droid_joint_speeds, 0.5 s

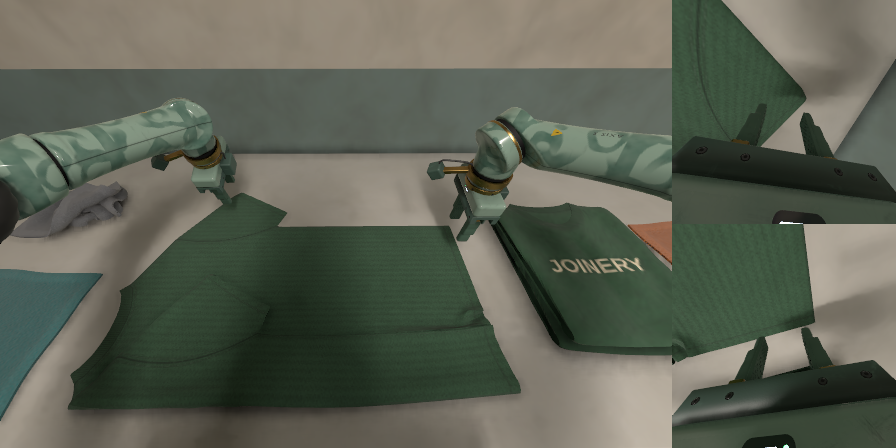R joints 104 41 -104 84 -117 86 -71, 599 -258 872, 13 0 -99, 99 0 13, 48. L joints 98 28 -97 56 103 -75 -36, 716 256 876, 34 1 -94, 94 3 34, 48. Torso joints 255. Base. Head 0 45. Camera 183 0 1292, 71 0 -71, 0 -100 0

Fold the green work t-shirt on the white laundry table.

[0.00, 0.00, 0.00, 0.00, 0.00, 0.00, 0.00, 0.56, 0.00, 0.00, 0.00, 0.01, 0.00, 0.00, 0.00, 0.56, 0.000, 0.070, 0.000, 0.004, 0.00, 0.00]
